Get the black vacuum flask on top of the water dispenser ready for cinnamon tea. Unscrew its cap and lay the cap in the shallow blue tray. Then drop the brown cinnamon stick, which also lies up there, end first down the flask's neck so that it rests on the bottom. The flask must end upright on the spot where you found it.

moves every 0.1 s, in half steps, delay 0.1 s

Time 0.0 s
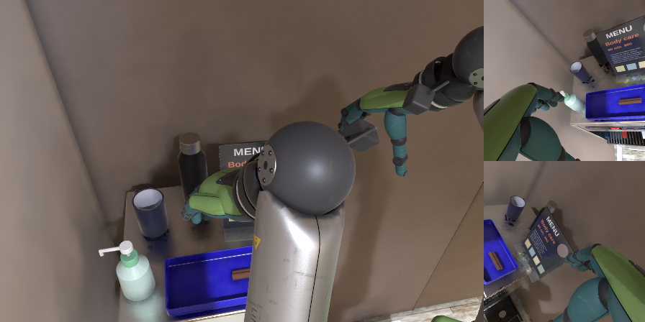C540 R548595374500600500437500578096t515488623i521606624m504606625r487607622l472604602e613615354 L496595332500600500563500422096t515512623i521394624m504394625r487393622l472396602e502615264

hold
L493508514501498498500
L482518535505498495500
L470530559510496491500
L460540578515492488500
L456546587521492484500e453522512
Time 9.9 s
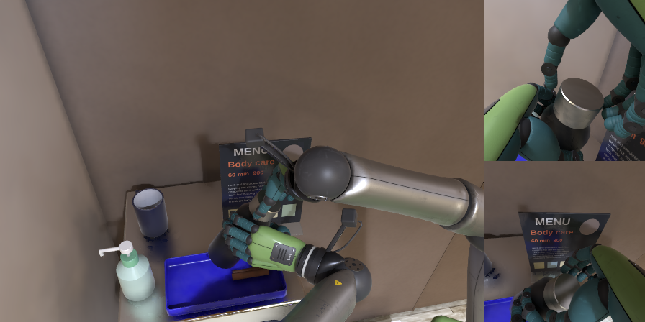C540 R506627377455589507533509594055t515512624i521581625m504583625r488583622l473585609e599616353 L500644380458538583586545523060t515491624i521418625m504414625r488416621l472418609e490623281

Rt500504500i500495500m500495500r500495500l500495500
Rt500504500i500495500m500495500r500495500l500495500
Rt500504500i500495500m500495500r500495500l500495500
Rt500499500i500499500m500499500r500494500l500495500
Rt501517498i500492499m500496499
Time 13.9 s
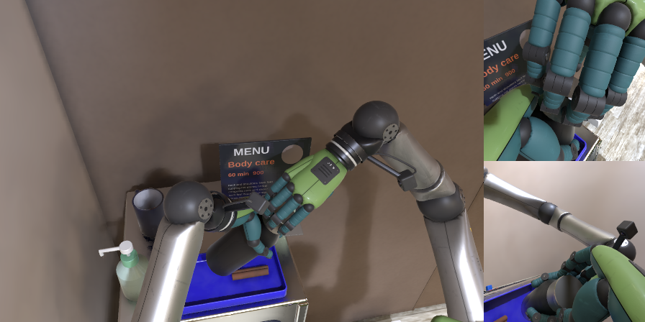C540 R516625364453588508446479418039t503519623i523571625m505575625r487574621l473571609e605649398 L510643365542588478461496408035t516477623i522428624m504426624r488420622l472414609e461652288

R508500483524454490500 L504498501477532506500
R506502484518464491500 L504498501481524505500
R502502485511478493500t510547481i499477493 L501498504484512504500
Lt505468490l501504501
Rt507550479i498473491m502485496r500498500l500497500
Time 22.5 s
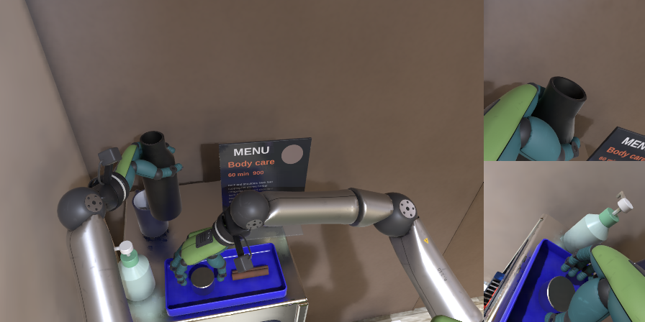C540 R474678369500600500400500494063t515508624i521586626m504586626r487587622l473588609e578652391 L461625404580541545543513411033t519475622i521427624m504427623r488421622l473415609e462658297

R518472508511548493500t500508500i500497500m500498500r500494500l500495500e512442456
R522482507511552493500t499501500i500498500m500497500r500498500l500499500
R527492510510554491500t499504500i500495500m500494500r500496500l500496500
R527498510512554491500t500503500i500495500m500495500
R527502508512552491500t500502500i500498500m500499500
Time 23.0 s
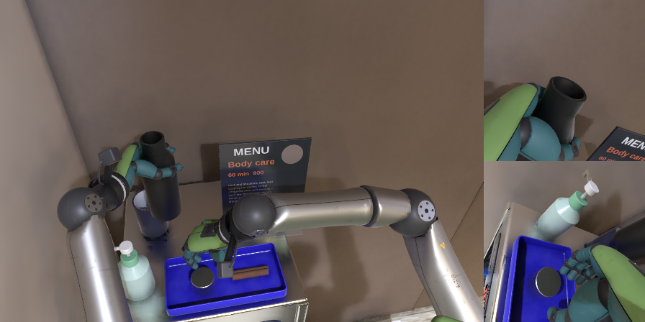C540 R480671372508599507407505537049t515515624i521580626m504578626r487578622l473580609e580639380 L461625404580541545543513411033t519475622i521427624m504427623r488421622l473415609e462658297

R527504508512552491500t501511499i500494499m500497499e492468452
R527506508512552491500t500501500i500498500m500499500e485472450
R526506506510554491500t500505499i500496499m500497499e480480453
R524508506510554491500t499496500i500501500m500501500e472494462
R524508506510552489500t500497500m500501500e464508478
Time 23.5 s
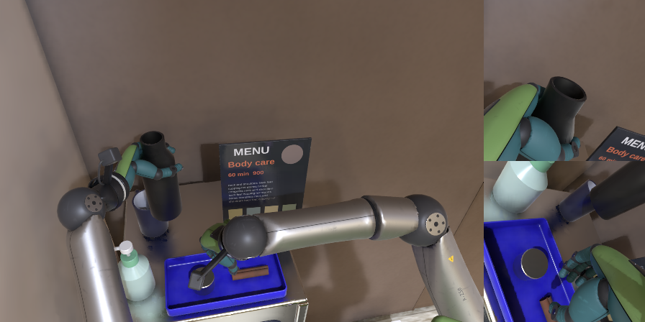C540 R488673374522597510441505580037t515522624i521574625m504574625r487576622l472578609e576631367 L461625404580541545543513411033t519475622i521427624m504427623r488421622l473415609e462658297

R522508507510548489500e459522492
R518506506510544491500e459528500
R516504504509538494500e466528502
R513502503505528495500e474522504 Lt503472492m500500501r500505499l502502500
R507500502503514495500e486514501
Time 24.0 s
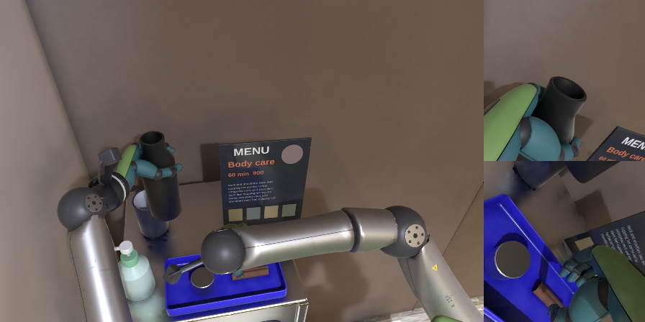C540 R494674376532594507478500598042t515519624i521575625m504576625r487576622l472578609e567637366 L461625404580541545543513411033t519475622i521427624m504427623r488421622l473415609e462658297

R502500501
hold
hold
R502514501500498500500e500510516
R502526501t500502500i500498500m500497500r500497500l500498500e499520529
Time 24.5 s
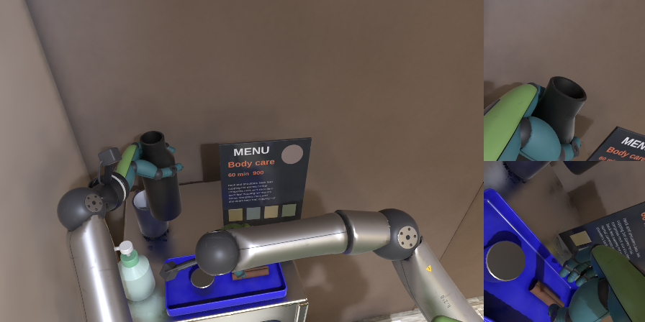C540 R494674376534594507482500598042t515519624i521575625m504576625r487576622l472578609e566639368 L461625404580541545543513411033t519475622i521427624m504427624r488421622l474415609e462658297

R502534501500498500500t500503500i500499500m500499500l500497500
R502538500500496500500t500508499i500497499m500498499
R502534500t500501500i500499500m500499500
R502526501t500504500i500497500m500498500 Lm500501499l500503501
R500518500t500497501i500500501m500500501
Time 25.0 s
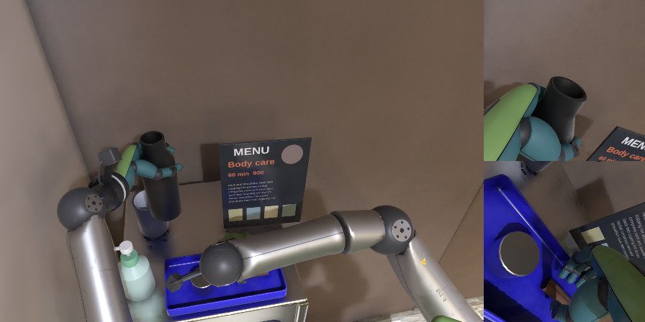C540 R495683376533594507480500598035t515523624i521573625m504573625r487573622l472575609e567643373 L461625404580541545543513411033t519475622i521427624m504427624r488421622l474415609e462658297

R500512498
Ll500501500
R500506500
Rt500503500i500498500m500496500r500496500l500498500
Rt500506500i501495500m500494500r500494500l500496500
